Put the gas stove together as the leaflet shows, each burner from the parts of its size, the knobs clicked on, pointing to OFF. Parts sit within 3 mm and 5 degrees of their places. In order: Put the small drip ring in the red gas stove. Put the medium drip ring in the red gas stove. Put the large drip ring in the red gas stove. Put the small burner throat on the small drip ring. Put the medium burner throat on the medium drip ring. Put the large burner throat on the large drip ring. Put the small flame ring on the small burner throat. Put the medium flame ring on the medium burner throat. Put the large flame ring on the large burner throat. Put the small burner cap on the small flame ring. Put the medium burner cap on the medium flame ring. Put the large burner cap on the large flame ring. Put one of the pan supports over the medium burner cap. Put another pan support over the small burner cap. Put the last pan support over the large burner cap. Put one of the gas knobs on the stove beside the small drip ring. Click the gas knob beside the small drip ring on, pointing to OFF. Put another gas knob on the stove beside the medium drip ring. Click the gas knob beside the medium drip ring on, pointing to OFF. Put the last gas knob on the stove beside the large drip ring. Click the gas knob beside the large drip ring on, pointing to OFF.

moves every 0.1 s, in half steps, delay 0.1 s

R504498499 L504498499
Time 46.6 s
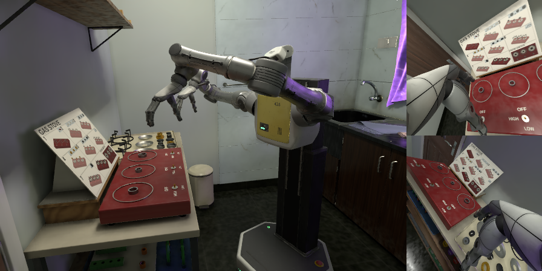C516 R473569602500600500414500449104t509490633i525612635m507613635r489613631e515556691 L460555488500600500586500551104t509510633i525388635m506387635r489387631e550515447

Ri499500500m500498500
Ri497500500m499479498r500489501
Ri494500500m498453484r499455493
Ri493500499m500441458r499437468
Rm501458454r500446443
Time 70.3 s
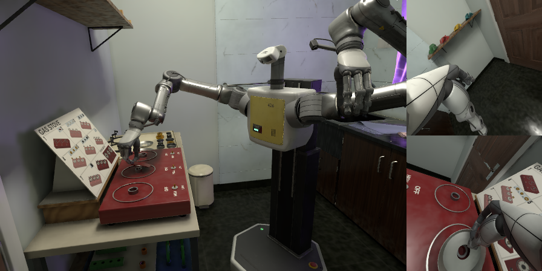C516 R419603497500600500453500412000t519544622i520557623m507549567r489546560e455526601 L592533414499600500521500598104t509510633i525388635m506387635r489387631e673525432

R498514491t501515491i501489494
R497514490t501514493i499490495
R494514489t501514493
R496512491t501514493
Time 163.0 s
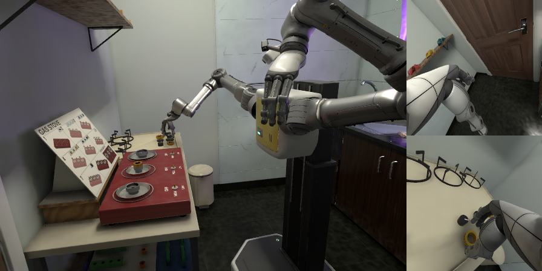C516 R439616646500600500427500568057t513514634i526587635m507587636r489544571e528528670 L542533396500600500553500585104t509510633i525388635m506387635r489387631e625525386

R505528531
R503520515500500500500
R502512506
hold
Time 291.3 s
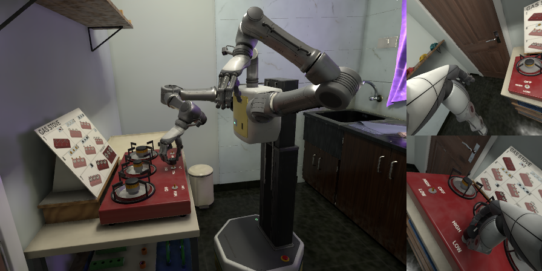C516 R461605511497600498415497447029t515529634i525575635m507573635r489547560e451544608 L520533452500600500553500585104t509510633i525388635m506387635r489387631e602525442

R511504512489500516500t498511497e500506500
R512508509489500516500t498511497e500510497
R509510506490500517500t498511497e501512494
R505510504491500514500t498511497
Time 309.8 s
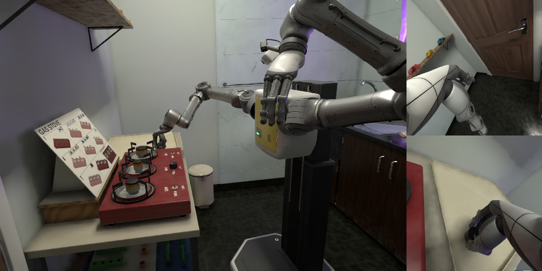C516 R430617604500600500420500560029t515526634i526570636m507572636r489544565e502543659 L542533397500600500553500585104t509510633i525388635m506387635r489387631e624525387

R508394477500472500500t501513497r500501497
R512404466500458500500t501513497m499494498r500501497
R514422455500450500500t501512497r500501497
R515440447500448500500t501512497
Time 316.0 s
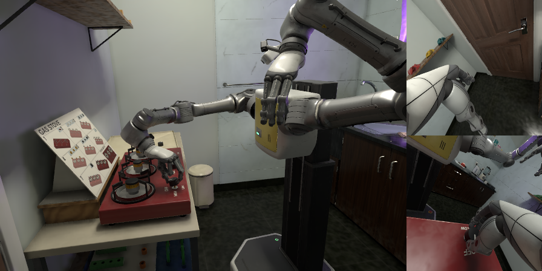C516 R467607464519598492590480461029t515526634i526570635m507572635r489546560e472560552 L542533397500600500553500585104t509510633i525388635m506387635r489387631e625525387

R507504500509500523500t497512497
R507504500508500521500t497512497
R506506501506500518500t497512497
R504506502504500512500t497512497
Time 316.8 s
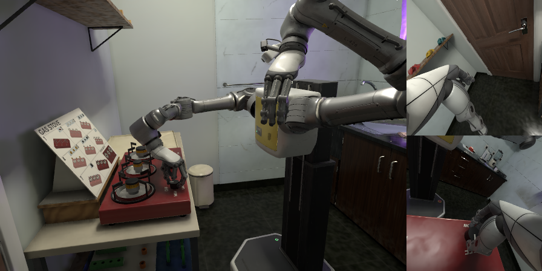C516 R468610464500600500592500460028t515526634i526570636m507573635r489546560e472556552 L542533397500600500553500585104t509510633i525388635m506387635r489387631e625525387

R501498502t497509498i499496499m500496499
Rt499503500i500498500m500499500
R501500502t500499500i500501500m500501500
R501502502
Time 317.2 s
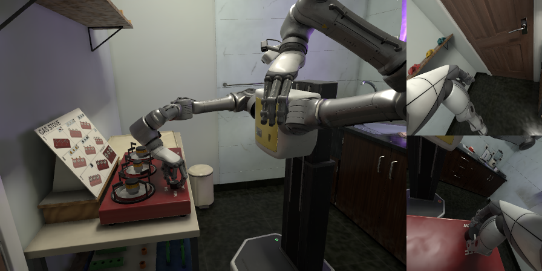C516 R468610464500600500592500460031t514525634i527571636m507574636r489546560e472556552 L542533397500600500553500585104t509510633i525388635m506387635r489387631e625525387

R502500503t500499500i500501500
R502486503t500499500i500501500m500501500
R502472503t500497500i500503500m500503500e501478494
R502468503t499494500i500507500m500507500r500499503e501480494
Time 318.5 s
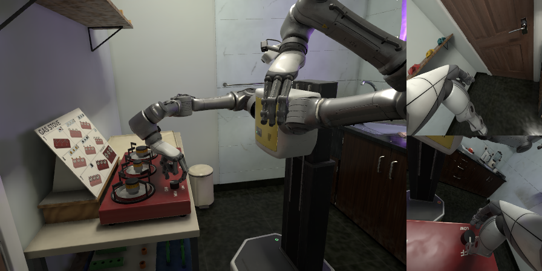C516 R468604464500600500592500460043t514521634i526580636m507580636r489543571e472552552 L542533397500600500553500585104t509510633i525388635m506387635r489387631e625524387

R498522501
R500526500
R501520502
R502510503
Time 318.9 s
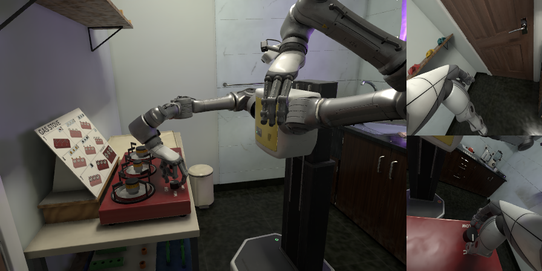C516 R467609464501600500592499460043t514521634i526580636m507580636r489543571e472555552 L542533397500600500553500585104t509510633i525388635m506387635r489387631e625524387

hold
hold
hold
Rt500503500i500495499m500496499
Rt501505500i500494499m500494499
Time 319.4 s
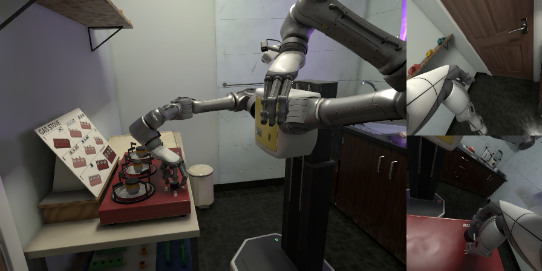C516 R468609464500600500592500460039t514523634i526578635m507578635r489543571e472555552 L542533397500600500553500585104t509510633i525388635m506387635r489387631e625524387

Ri500494500
Rt501504500i500496500m500496500
Rt501503500i500496500m500499500
Rt500501500i500498500m500501500
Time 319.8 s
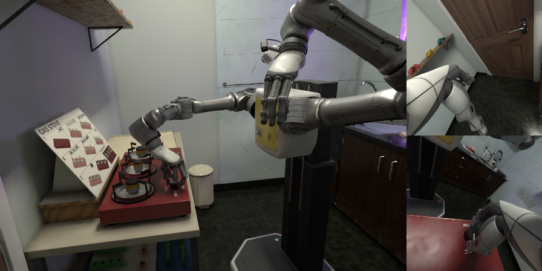C516 R468609464500600500592500460032t515526634i526574635m507575635r489543571e472555552 L542533397500600500553500585104t509510633i525388635m506387635r489387631e625524387

Rt500503499m500499499
Rt500508498i499497499m500496499r500500497
Rt500505499m500497499
Rt500506499r500500497
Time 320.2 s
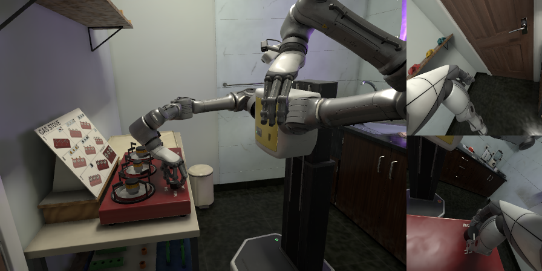C516 R468609464500600500592500460030t515527634i525573635m507574635r489543569e472555552 L542533397500600500553500585104t509510633i525388635m506387635r489387631e625524387

Rt500506499i500496499m500497499r500500497
Rt500507499r500500497
Rt500507499r500500497
Rt500507499r500501497
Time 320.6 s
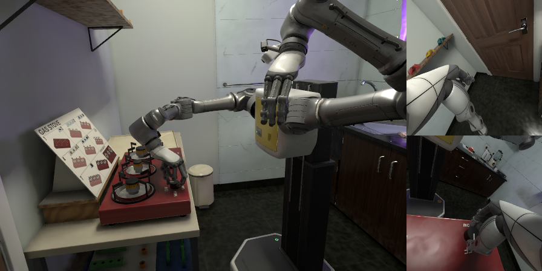C516 R468609464500600500592500460030t515527634i526573635m507574635r489543565e472555552 L542533397500600500553500585104t509510633i525388635m506387635r489387631e625524387

hold
R502498503500496500500t500507498r500501497
R502498503500488500500t500507498r500501498
R501498502500482500500t500506498
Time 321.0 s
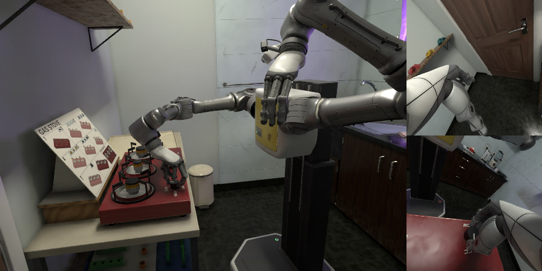C516 R468609464501600500593499463030t515527634i526573635m507574635r489545562e472555551 L542533397500600500553500585104t509510633i525388635m506387635r489387631e625524387

R501498502500482500500t500506499r500501499
R502498503500486500500
hold
hold
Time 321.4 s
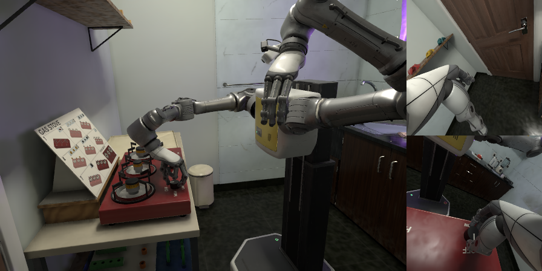C516 R468609464501600500596499473030t515527634i526573635m507574635r489546561e474555547 L542533397500600500553500585104t509510633i525388635m506387635r489387631e625524387

Rt500507499r500501500
hold
Rt500503500i500498500m500498500
R501500502t500500499i500499500m500499500r500499500
Rt500499500i500501500m500501500
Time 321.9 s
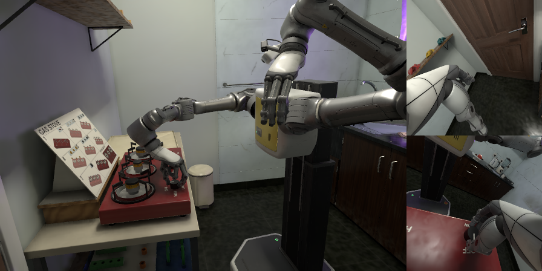C516 R468609464501600500596499473031t515527634i526573635m507574635r489546561e474555547 L542533397500600500553500585104t509510633i525388635m506387635r489387631e625524387

R501502502
R502494503t500499500i500502500m500502500
R502482503t500499500m500502500
R502472503t499496500i500504500m500504500
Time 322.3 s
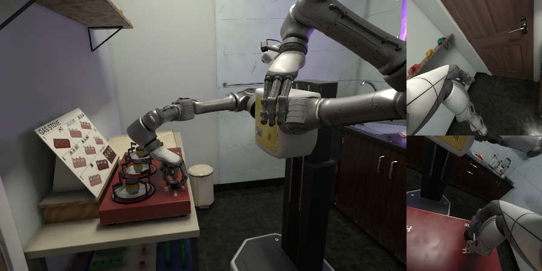C516 R468608464501600500596499473034t514525634i526575635m507576635r489545561e474555547 L542533397500600500553500585104t509510633i525388635m506387635r489387631e625524387

R502472503i500504500r500499503
R502478503i500504500r500499506
R502486503m500501500r500498507
Rr500499506
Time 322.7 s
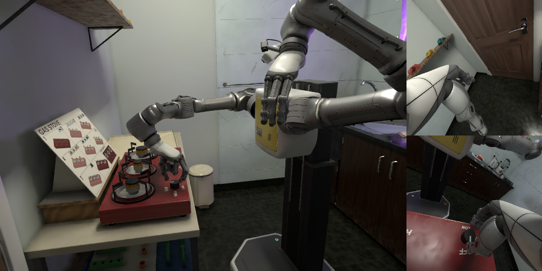C516 R468604464501600500596499473041t514522634i526580635m507579635r489544567e474553547 L542533397500600500553500585104t509510633i525388635m506387635r489387631e625524387

Rr500499504
Rr500500503
hold
hold
R483498507
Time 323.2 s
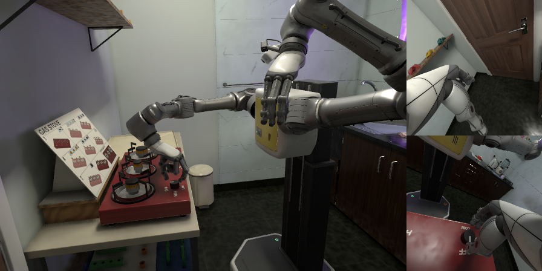C516 R468604464501600500596499473042t514521634i526580635m507580635r489543571e474553547 L542533397500600500553500585104t509510633i525388635m506387635r489387631e625524387

R467498512e507490482
R464500512e507492480
R473502510500500503500
R488506507
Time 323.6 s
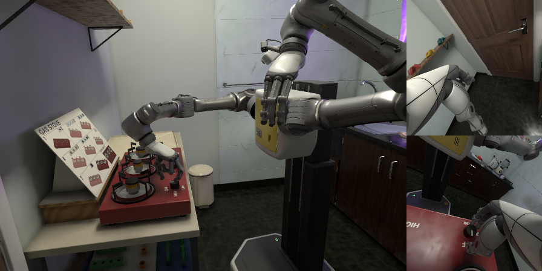C516 R462604465501600500596499473042t514521634i526580635m507580635r489543571e475552545 L542533397500600500553500585104t509510633i525388635m506387635r489387631e624525387

R496512505
R501514502
R501516502i499500500
R501522502m500501501
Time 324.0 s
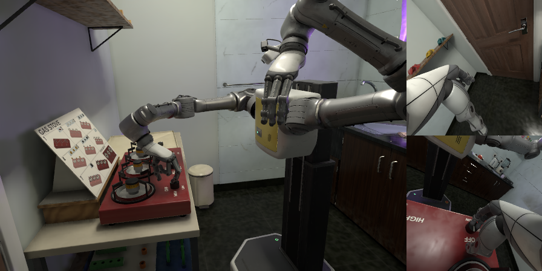C516 R460606466500600500596500473041t514521634i526579635m507579634r489543571e475553545 L543533397499600500553500585104t509510633i525388635m506387635r489387631e625525387

R501526502
R498526501i499502501
Rm500504502
Ri499503502
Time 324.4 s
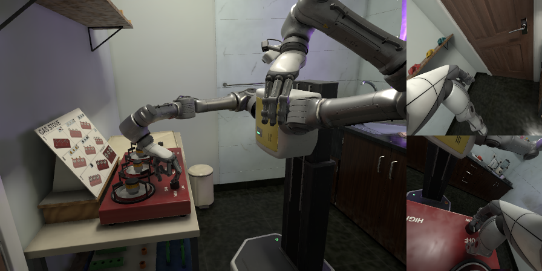C516 R461606465502600499596498473040t514521634i526578634m506578634r489543571e475554544 L543533397499600500553500585104t509510633i525388635m506387635r489387631e624525387

Ri499504502m501505502
R498522501
R498510501i500504502m501505503
R503494500m501505503
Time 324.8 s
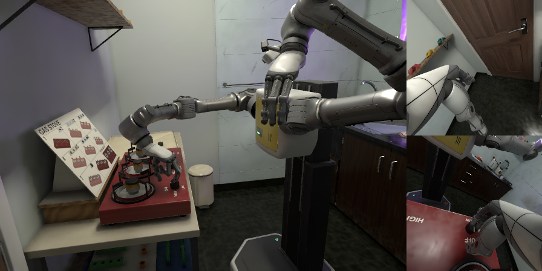C516 R460606466502600500596498473041t514521634i526579635m507579635r489543571e475553544 L542533397500600500553500585104t509510633i525388635m506387635r489387631e624525387

R516490498i500504502m501505502
R534490495
R541494495i500499499
R536498496i500497498m499498499
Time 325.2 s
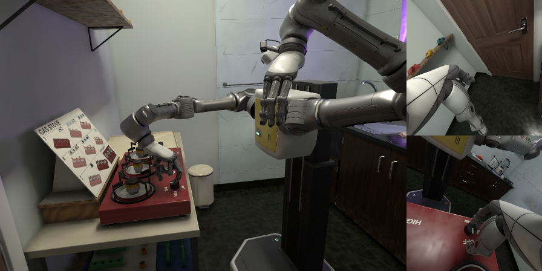C516 R465605464500600500596500473045t514521634i526583637m508584637r489543571e474553547 L542533397500600500553500585104t509510633i525388635m506387635r489387631e624525387

R520508497m499497499e502502496
R507518500i500499500e502504493
R501522502m500498499
R502522503
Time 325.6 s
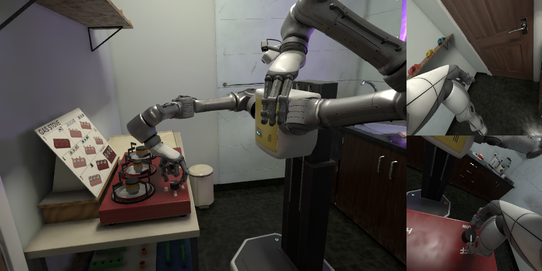C516 R467607463500600500596500473043t514521634i526580635m507581636r489543571e474554547 L542533397500600500553500585104t509510633i525388635m506387635r489387631e624525387

R502516503
R502510503
hold
hold
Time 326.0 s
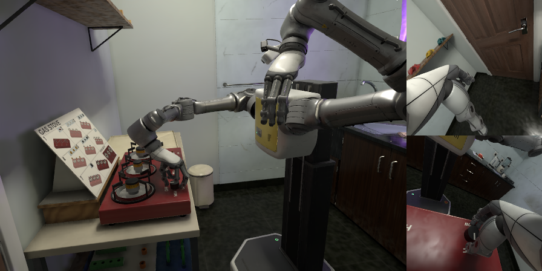C516 R468611463500600500596500473043t514521634i526580636m507580635r489543571e474555547 L542533397500600500553500585104t509510633i525388635m506387635r489387631e625525387

hold
Rt500503500i500496500m500497500
Rt501504500i500494500m500495500
Rt501504500i500494500
Rt501504500i500494500m500495500
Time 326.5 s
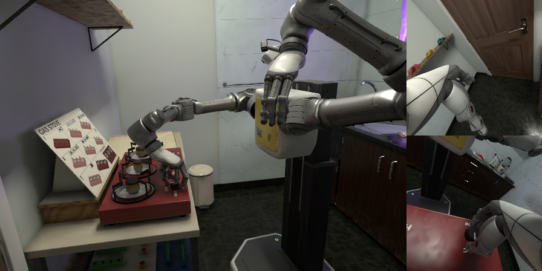C516 R467610463500600500596500473035t514525634i526575636m507576635r489543571e474555547 L542533397500600500553500585104t509510633i525388635m506387635r489387631e625525387

R502498503t501504500i500497499m500496500
Ri500499499m500495500
Rt500501500i500497499m500499500
Rt500503499i500495499m500499499r500500498
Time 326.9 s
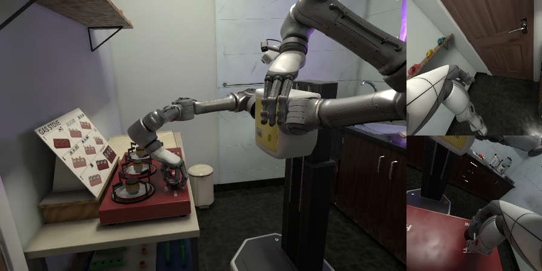C516 R468610463500600500596500473031t515527634i526573635m507574635r489543571e474555547 L542533397500600500553500585104t509510633i525388635m506387635r489387631e625525387

R501496504r500500497
R501490504i499496500r500500497
R502486503r500500497
R501486502
R501488502m500497499r500501498
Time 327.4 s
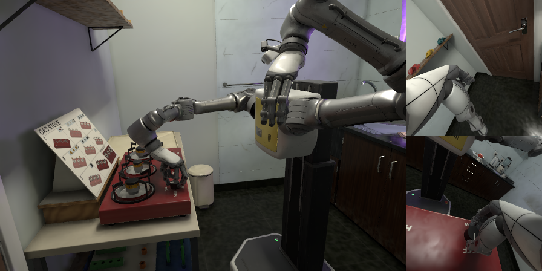C516 R468609464500600500596500473031t515527634i526573636m507575635r489543567e474555547 L542533397500600500553500585104t509510633i525388635m506387635r489387631e624525387

hold
R502494503r500501499
Rt500503500
Rt500503500
hold
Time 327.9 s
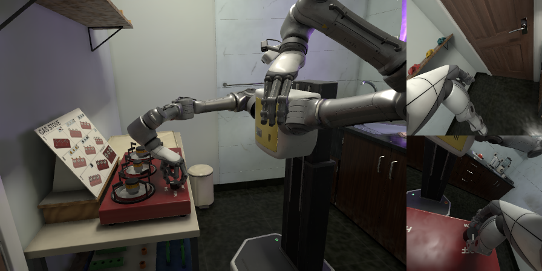C516 R468608463500600500596500473030t515527634i526573636m507574635r489545566e474554547 L542533397500600500553500585104t509510633i525388635m506387635r489387631e624525387

hold
R501476504t500501500i500498500m500499500
R499454513t500500499i500501500m500501500
R492448543500506500500t500499500
R484458576500514500500t499496500i500506500m500504500r500499502e470480581
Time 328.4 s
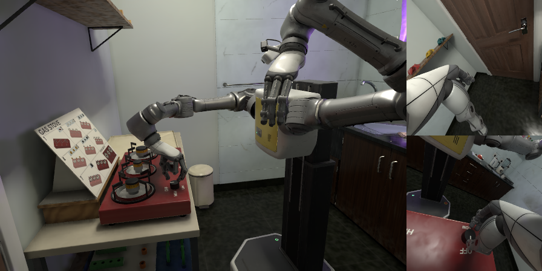C516 R467602466500600500596500471030t515527634i526573636m507575635r489545566e472551551 L542533396500600500553500585104t509510633i525388635m506387635r489387631e624525387

R475468601499526498500t499493500i500508499m500506500r500499504e465484615
R475476611499536498500t499495500i500506499m500505500r500499504e471482633
R476486609500544497500r500500503
R477490607502550499500r500500502
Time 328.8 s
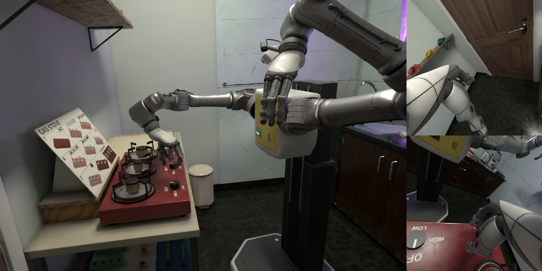C516 R462597487500600500587500450043t514521634i526580635m507580635r489543570e466547579 L542533397500600500553500585104t509510633i525388635m506387635r489387631e624525387

R477492604500552500500
R477492604500552500500e514486634
R478494605499552498500e524484631
R475494605499552498500e532478621
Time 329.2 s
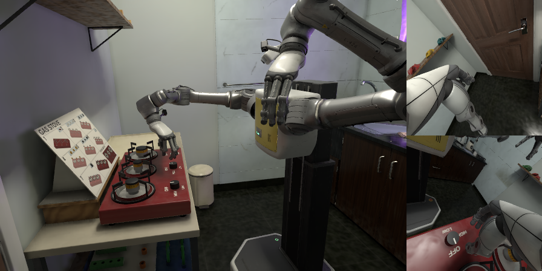C516 R456595511499600500558500419043t514521634i526581635m507580635r489544571e469545607 L542533397500600500553500585104t509510633i525388635m506387635r489387631e625525387

R475496605499552498500
R477496604502552499500
R477496604502552499500
R476494602500552500500
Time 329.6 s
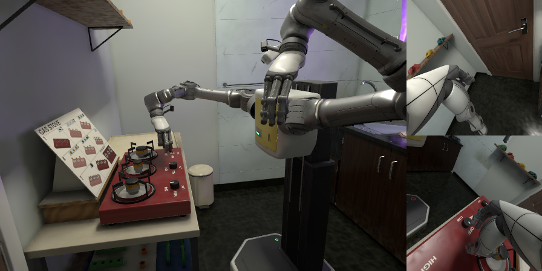C516 R451595529500600500529500404043t514521634i526581635m507580635r489544571e479541631 L542533397500600500553500585104t509510633i525388635m506387635r489387631e625525387

R477496604500552500500e562474588
R477496604500550500500
R477494604500550500500
R476494602500552500500
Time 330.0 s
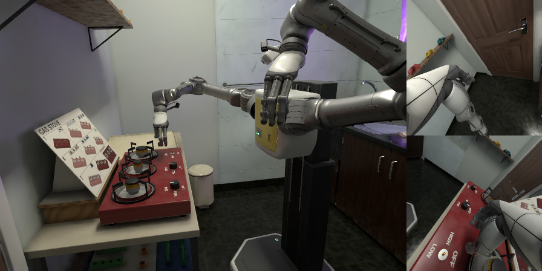C516 R446594553500600499488499401043t514521634i526581635m507580635r489544571e493536649 L542533397500600500553500585104t509510633i525388635m506387635r489387631e625525387

R476496602500552500500
R477496604501552502500
R477496604501552502500
R477496601500552500500
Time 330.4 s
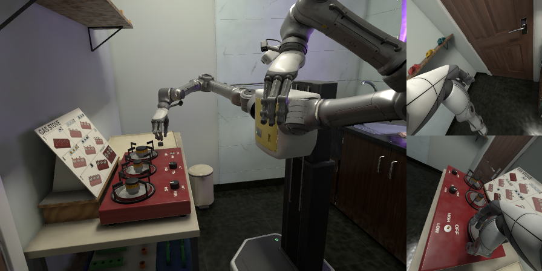C516 R441593571500600500457500410043t514521634i526581635m507580635r489544571e507533661 L542533397500600500553500585104t509510633i525388635m506387635r489387631e625525387

R476496602500552500500e559480533
R476496602502552499500e557480530
R477494601503552500500e551488525
R479496603503552500500
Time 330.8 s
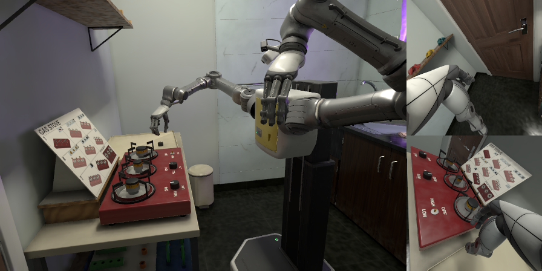C516 R435593595501600500424500435043t514521634i526581635m507580635r489544571e519530668 L542533397500600500553500585104t509510633i525388635m506387635r489387631e625525387

R476496602501552502500
R476498602501552502500
R476502602501552502500
R477508601500552500500
